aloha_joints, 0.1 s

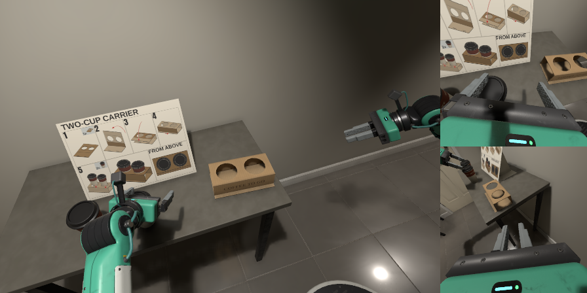R joints 21 51 -16 132 -113 63 1, 527 -197 181, 55 62 -55, 74 -67 -2, 22. L joints 38 68 -32 93 -88 49 -28, 686 453 164, 67 -43 -60, -58 -81 -6, 110. Torso joints 595. Base. Camera 278 420 689, 63 -32 -71, -50 -86 -6
[0.668, 1.179, -0.553, 1.623, -1.538, 0.856, -0.494, 1.00, 0.362, 0.889, -0.280, 2.298, -1.975, 1.104, 0.017, 0.20, 0.595, 0.000, 0.000, 0.000]

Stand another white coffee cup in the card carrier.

[0.587, 1.276, -0.563, 1.678, -1.673, 0.737, -0.207, 1.00, 0.351, 0.979, -0.178, 2.337, -1.923, 1.174, 0.091, 0.20, 0.595, 0.000, 0.000, 0.000]
